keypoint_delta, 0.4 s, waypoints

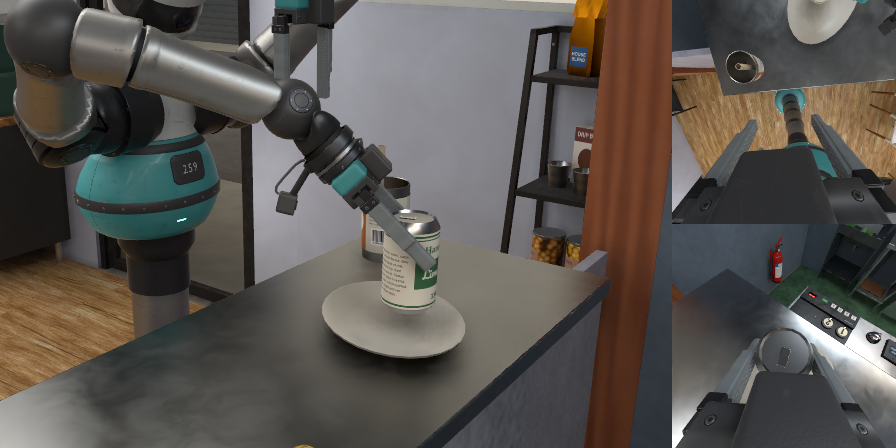R 108 336 931, 69 72 -5, -6 -1 -100, 65. L -43 191 1167, 0 100 0, -59 0 -81, 80. Camera 1679, 0 31 95, 100 -1 0

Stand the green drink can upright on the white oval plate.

R503512500499500489500501509 L500500500
